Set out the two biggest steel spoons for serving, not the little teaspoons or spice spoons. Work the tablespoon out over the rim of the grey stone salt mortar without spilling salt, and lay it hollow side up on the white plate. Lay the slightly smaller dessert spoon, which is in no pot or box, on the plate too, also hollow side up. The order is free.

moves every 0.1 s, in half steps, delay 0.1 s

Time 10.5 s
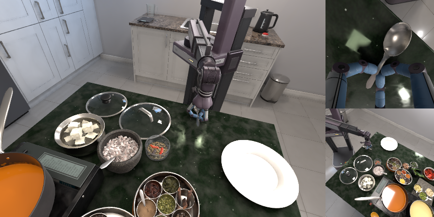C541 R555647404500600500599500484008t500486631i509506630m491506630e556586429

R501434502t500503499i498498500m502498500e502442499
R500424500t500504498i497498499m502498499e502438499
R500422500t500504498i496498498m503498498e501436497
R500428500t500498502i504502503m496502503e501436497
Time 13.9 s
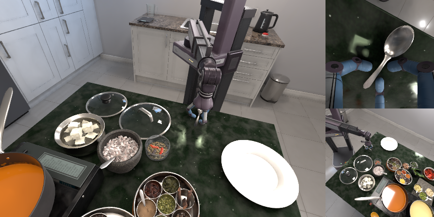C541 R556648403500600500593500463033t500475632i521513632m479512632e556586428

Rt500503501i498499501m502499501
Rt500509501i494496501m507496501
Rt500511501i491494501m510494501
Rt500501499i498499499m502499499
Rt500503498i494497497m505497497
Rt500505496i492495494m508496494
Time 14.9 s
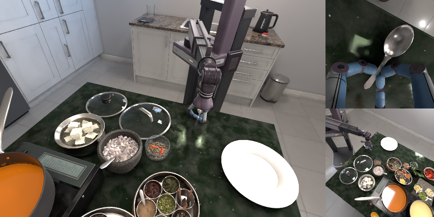C541 R556648403500600500593500463008t500486630i508506627m492506628e556586428

Rt500501501i503499503m498500502
hold
hold
R498496501t500503500i501498502m500498501
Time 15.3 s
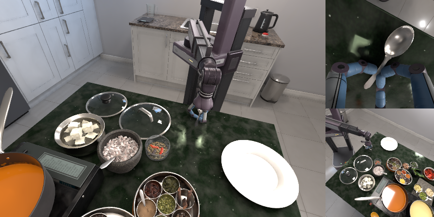C541 R556648403500600500593500463007t500486631i508507628m492507629e557586428

R498484501e500484500
R498466501t500505499i500497501m501497500e500466500
R500446500t500505498i499497499m502497498e502452499
R500430500t500503499i500498500m500498500e501440497
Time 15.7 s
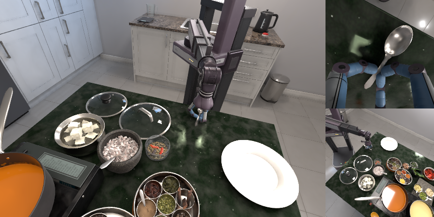C541 R556646403500600500593500463007t500487632i508507630m492507630e556585428

R500422500t500503499m501498500e501438497
R500424500i500498500e501436497
R500430500m500499500e501436497
R500446500t500502499i501499500m499499500e501446497
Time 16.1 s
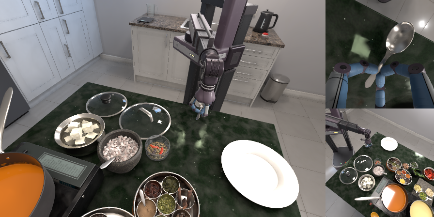C541 R556637403500600500593500463005t500488632i508506630m492506631e556575428

Rt500501499i502500501m498500501
hold
Rm498500501
Ri502500501m498500501
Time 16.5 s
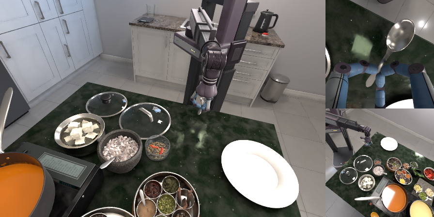C541 R556630403500600500593500463006t500488632i509506631m491506631e556568428

Rt500500499
hold
hold
R505500491491502499500
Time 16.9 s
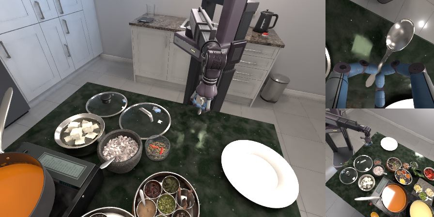C541 R556630403500600500593500463008t500487632i510506631m490506632e556568428

R511498480480504500500
R520494465468508501500t500501500
R528488453459510500500
R534482442452512499500
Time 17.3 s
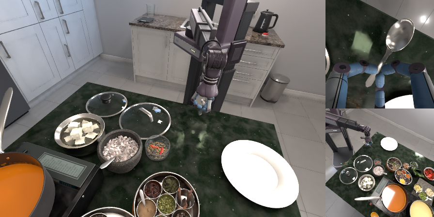C541 R557630400500600492592497462009t500487632i510506632m490506632e558568430

R540476431450512495500
R546470415451514493500m499500500
R553466399454516489500
R560472385464518487500
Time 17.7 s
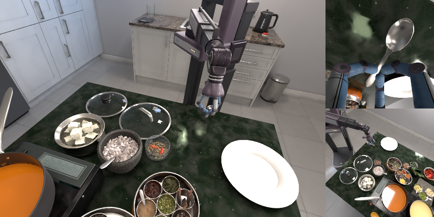C541 R562627390500595468590486458009t500487633i511506632m490506632e562568435

R565480377477520486500
R566488370487520484500
R569492366493520483500
R569494366496520484500
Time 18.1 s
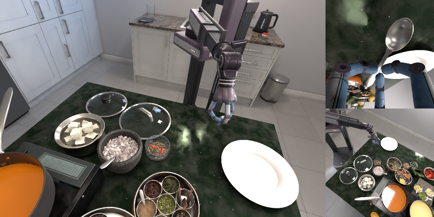C541 R572623371502589454584473452009t500487633i511506632m489506632e569568425

R569496366497520484500
R569502366503520486500
R567510367512518486500
R564520375524518490500
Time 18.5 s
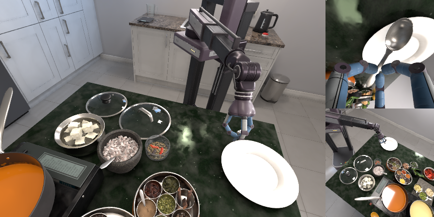C541 R582622351504588452575466444009t500487633i511506632m489506632e577568405

R558528386536516493500
R551532400544516496500
R544530414548514501500
R538524425549512503500
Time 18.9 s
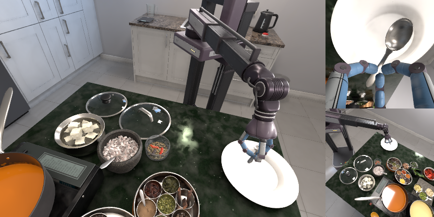C541 R592626333504594466568472433009t500487633i511506632m489506632e586568379

R531518435550510505500
R524512449543508504500
R518506462535506505500
R510502478
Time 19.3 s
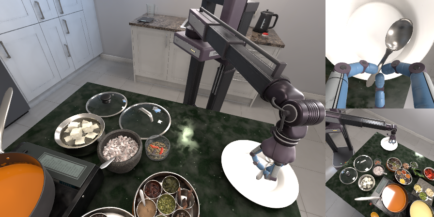C541 R597630323501600490564492424009t500487633i511506632m489506632e593568354

R504498490512502502500
R501498497
hold
R500500500
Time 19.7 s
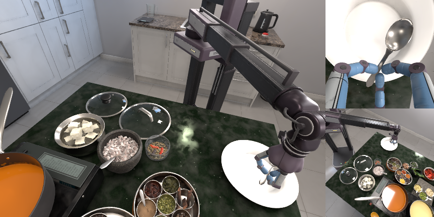C541 R598630320500600500563500422009t500487633i511506632m489506632e595568345

hold
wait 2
R500504500
R500516500e499518498
R500536500e499534498
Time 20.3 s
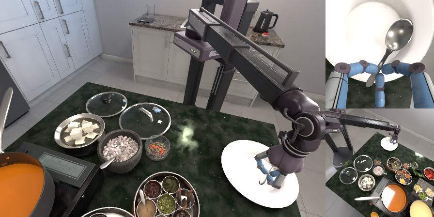C541 R598630320500600500563500422009t500487633i511506632m489506632e595569345

R500554500e499550498
R500566500e499560498
R500568500e500564500
R500558500e500558500
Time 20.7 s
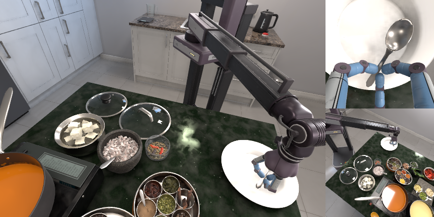C541 R598638320500600500563500422009t500487633i511506632m489506632e595575345

R500540500e500542500
hold
hold
Rt500501500i499499500m501498500
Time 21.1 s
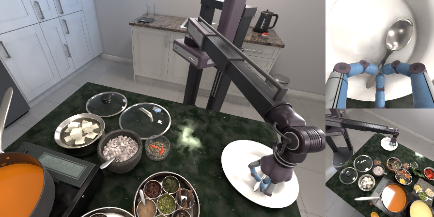C541 R598644320500600500563500422009t500488632i510507632m489507632e595582345

Rt500502500i498498499m502498499
Rt500503499i497497498m503497498
hold
Ri498498499
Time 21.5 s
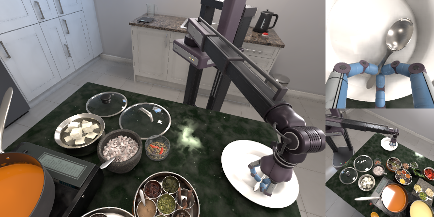C541 R598644320500600500563500422007t500488631i509506631m491507631e595582345

Rt500501500i501499500m499499500
Rt500495501i506502501m494501501
Rt500491502i509504502m491504502
Rt500490502i510504502m490504502
Rt500493501
Rt500497500i503502500
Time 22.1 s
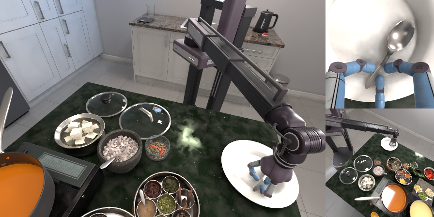C541 R599644320500600500563500422022t500480633i516509632m484510632e595583345

Ri501501500
hold
Rt500501500
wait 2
R500498500
R500488500e500490500
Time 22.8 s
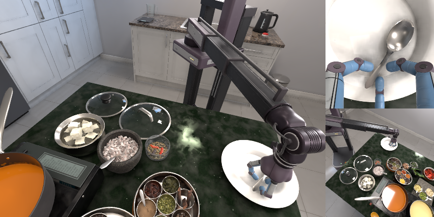C541 R599644320500600500563500422028t500478633i519511633m481511633e595582345

R500474500e500474500
R500456500e500458500
R498438501e500446500
R498426501e500440500
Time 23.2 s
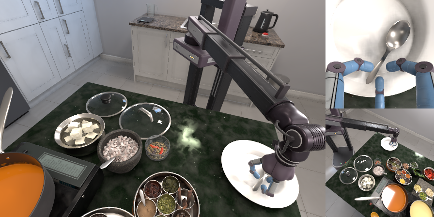C541 R599640320500600500563500422028t500478633i519511633m480511633e595580345

R498424501e500436500
R500424500e500436500
R500424500e500436500
R500424500e502436499
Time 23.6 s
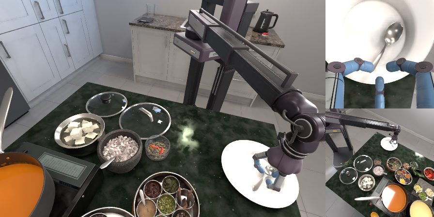C541 R598630320500600500563500422028t500478633i519511633m480511633e595570345

R500424500e500436500
R500422500e500436500
R500426500e500436500
R500434500e500436500
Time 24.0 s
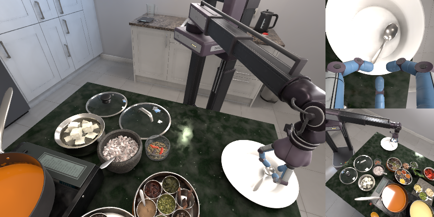C541 R598620320500600500563500422028t500478633i519511633m480511633e595560345

R500448500e500448500
hold
hold
hold
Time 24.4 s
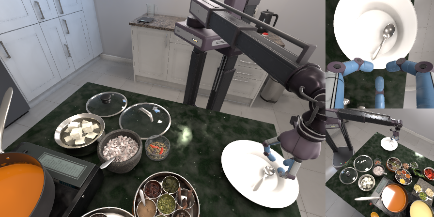C541 R598613320500600500563500422028t500478633i519511633m480511633e595551345

hold
R486498502491498499500t500497500i503501500m498501500
R471496504480496500500
R451494503467494499500i502501500m498501500
R436488503458494498500
